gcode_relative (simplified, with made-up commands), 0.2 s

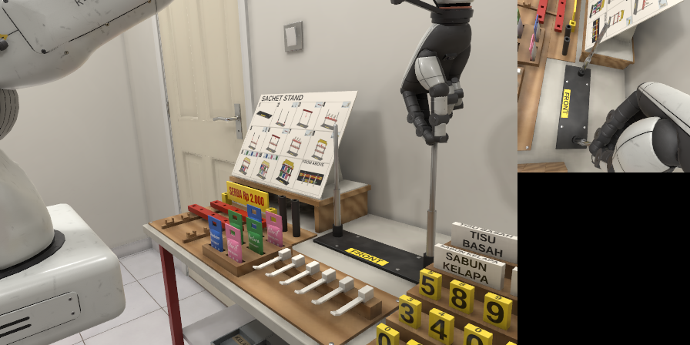R 745 -163 271, -23 -37 -90, 45 78 -43, 0, tips 21 60 175, 32 69 176, 8 70 174, -14 58 82, -30 59 74. Base. Camera 89 -514 376, 57 79 -22, 80 -60 -7

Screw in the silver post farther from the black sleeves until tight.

G91 G1 X0.7 Y-0.5 Z0.0 A-0.1 B-0.1 C-19.6 S0.0
M100 (index) -0.1 -1.4 -0.3
M100 (middle) 0.7 -1.7 0.1
M100 (ring) -0.3 0.5 -0.9
M100 (little) -0.6 0.7 -1.6
